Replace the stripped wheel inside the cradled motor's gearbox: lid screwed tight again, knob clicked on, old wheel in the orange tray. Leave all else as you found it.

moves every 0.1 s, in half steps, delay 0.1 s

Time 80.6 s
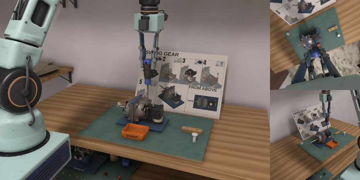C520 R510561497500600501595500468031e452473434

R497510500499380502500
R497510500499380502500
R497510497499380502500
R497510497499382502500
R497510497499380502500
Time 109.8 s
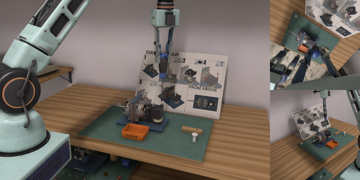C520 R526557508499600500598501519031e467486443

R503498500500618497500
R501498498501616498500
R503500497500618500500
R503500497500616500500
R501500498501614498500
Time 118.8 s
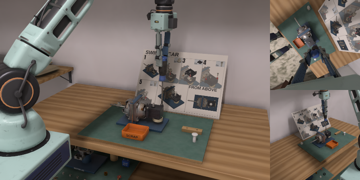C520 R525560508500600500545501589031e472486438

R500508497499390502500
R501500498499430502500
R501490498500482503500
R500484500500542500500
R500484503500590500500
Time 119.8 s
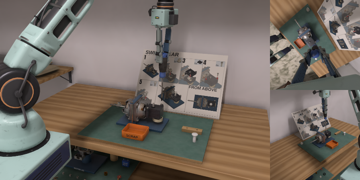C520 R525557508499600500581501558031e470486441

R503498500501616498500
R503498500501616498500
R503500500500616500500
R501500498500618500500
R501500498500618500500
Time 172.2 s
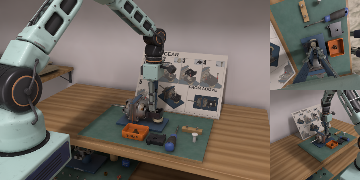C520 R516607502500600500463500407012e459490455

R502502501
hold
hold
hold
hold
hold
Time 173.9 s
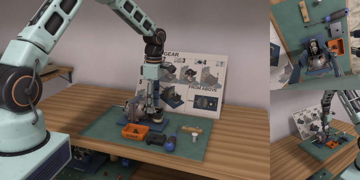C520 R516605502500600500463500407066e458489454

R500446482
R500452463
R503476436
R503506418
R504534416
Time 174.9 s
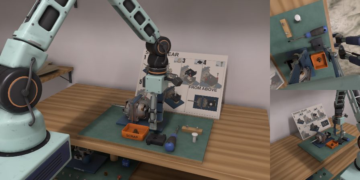C520 R517613472500600500463500407066e461482443

R502522483
R500508494
hold
hold
R500514500
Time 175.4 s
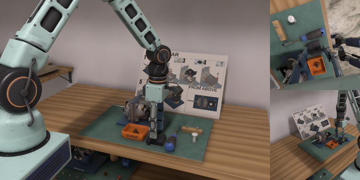C520 R517616469500600500463500407066e463483443

R500530500
R500536500
R501528498498498499500
R498516499
R500506500500500500500
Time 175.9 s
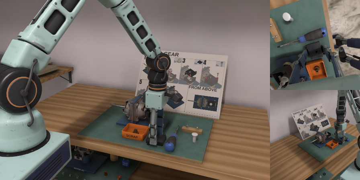C520 R517623469501600499464499407066e466486446

hold
hold
R499498502500500500480
hold
R500500500
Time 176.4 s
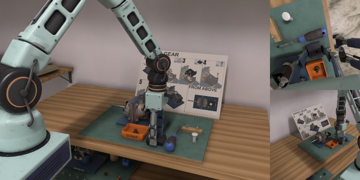C520 R517623469500600499464499407057e466486446

hold
hold
hold
R500496500500500500492
R502476501
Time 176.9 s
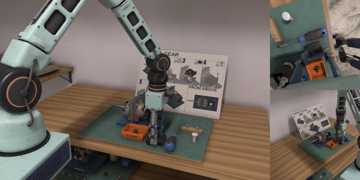C520 R517623469500600499464499407051e466486445

R502450507
R500428524
R498422541
R498424557
R501430565
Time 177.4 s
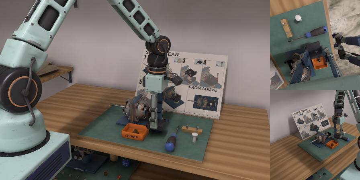C520 R517605477501600499464499407051e458481443

R502438571
R501448575
R500470585
R500496585
R501518559
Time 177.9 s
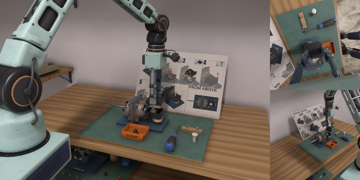C520 R518594498500600498463498407051e456485451

R501530530
R501522508
hold
hold
hold
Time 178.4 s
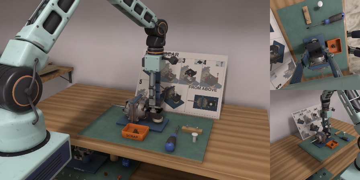C520 R518598502501600499463499407051e458488453

hold
R500502500
R500504500
R500506500
R500508500
R501510498
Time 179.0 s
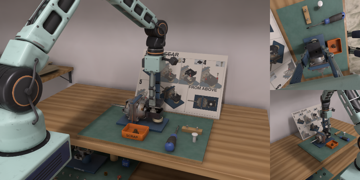C520 R518600502501600499463499407051e458488454

R501512498
R500512500
R497510500
R498510499
R500510500
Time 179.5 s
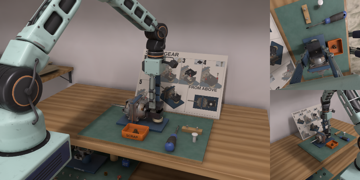C520 R518602502500600499463499407051e458489455

R500512500
R500510500
R500510500
R500510500
R500510500
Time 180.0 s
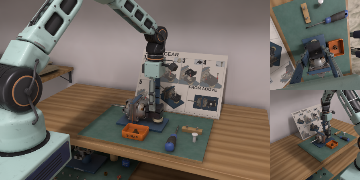C520 R518605502500600499463499407051e459490455

R500510500
R500510500
R500514500
R502502501
R500502500
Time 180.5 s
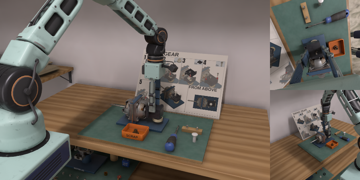C520 R518606502500600499464499407051e459491456

hold
hold
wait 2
R500502500500500500510
hold
hold
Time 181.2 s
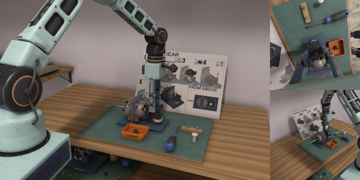C520 R518606502500600499463499407061e459491456

hold
R500496500
R500474500
R503448500
R521448492
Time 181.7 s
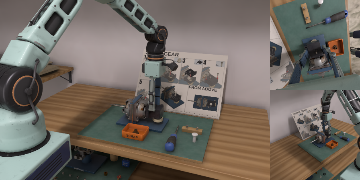C520 R518601502501600499463499407061e458488454

R546466481
R572500473
R587530464
R594548460
R595552461
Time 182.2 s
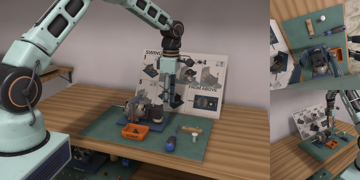C520 R537602494500600499463499407061e470495453

R593550464
R590548464
R577542469
R561534476
R535518488
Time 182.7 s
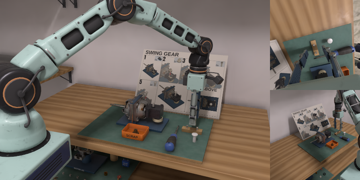C520 R559614486500600499463499407061e486511451

R512506495
hold
hold
R500518500500500500460
R500534500500500500460
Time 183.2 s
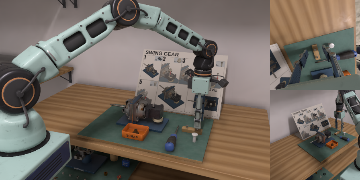C520 R560616485500600499463499407059e487513451

R500528500500500500460
R500508500501500498465
hold
hold
hold
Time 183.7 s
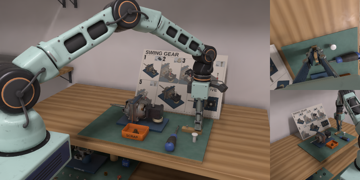C520 R560620485501600500463500407014e487514451

hold
R500500500
hold
hold
R500500500500500500486
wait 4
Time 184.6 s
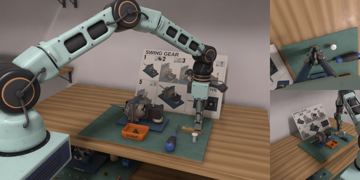C520 R560620485501600500463500407008e487514451

hold
R500488500
R500464500
R488446508
R469440520
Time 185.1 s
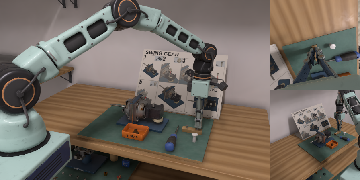C520 R560614485501600500463500407007e486510451

R448446535
R432456544
R425462549
R424462550
R423462552
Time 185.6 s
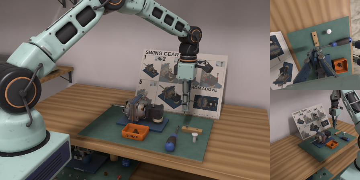C520 R544602496501600500463500407007e472498454

R423462552
R433476543500500503500
R454500529
R474512517502500504500
R491508508
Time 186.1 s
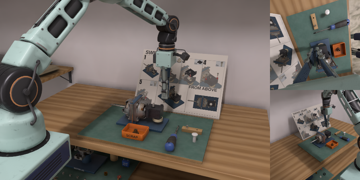C520 R527596507500600500463500407007e463494456

hold
hold
R500500500501500498500
R498504499502502494500
R498506499501502493500
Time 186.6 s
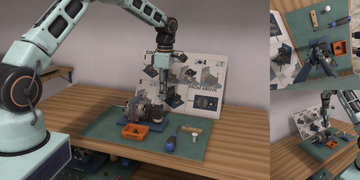C520 R527597507500600501463501407007e463493456

R500508500501500496500
R500510500
R501512498
R500510500
R500510500
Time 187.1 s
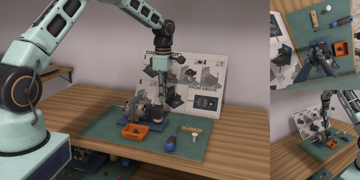C520 R527599507503600502463503407007e462493456

R500510500
R500510500
R500510500
R500510500
R500510500
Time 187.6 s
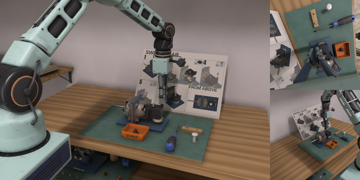C520 R527602507503600502463503407007e463494457

R500510500
R500510500
hold
R500502500
hold
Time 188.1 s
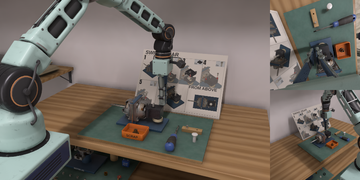C520 R527603507503600502463503407007e463494457

hold
hold
hold
hold
R500502500500500500510
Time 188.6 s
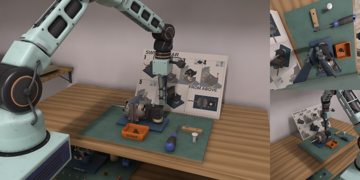C520 R527603507503600502463503407007e463494457

R500502500500500500506
hold
hold
R500492500
R500472500
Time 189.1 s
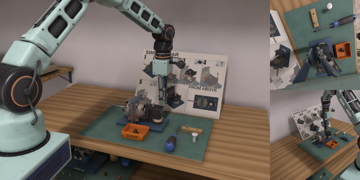C520 R527603507503600502463503407014e463494457

R507460495
R530480478499500502500
R554514460
R565540453497500503500
R563550452
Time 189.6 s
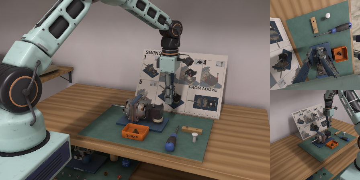C520 R536602500502600501463501407014e469496455

R563556452499500502500
R561554455499500502500
R550544461
R534530474
R518514486
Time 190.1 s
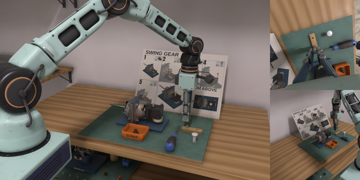C520 R550614489500600500463500407014e480506453

R505504497
hold
hold
R500518503
R500534503
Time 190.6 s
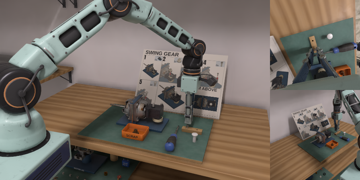C520 R551616489501600500463500407014e481507453

R499528502
hold
R500500500500500500500
hold
hold
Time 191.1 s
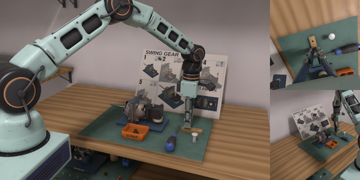C520 R551620489500600500463500407014e482509454

R500500500500500500486
hold
hold
hold
hold
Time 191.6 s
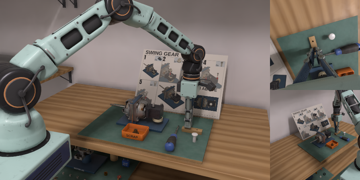C520 R551620489500600500463500407008e482509454

hold
R500494500
R500472500
R494448500
R469436505
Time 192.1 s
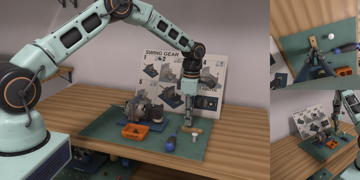C520 R551614489501600500463500407007e480506453

R443436511
R423438515
R415442516
R408448517
R405454518500500503500
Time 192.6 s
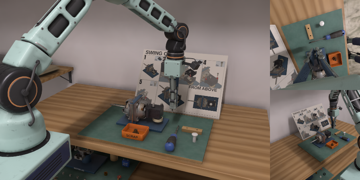C520 R530598493501600500463501407007e464489450

R403466516500500506500
R408480517502500507500
R436506513
R471528506
R493526502
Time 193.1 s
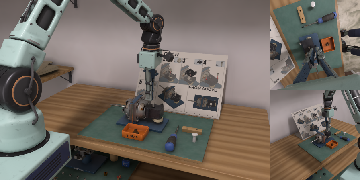C520 R511596496498600501463500407007e454482448

hold
hold
hold
hold
R500502500501500496500
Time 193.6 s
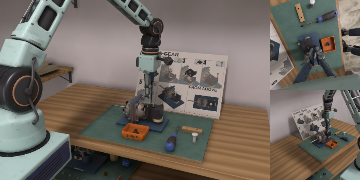C520 R511597496498600501463500407007e454482448

R498506499504500493500
R498508499
R498510499
R500512500
R500512500
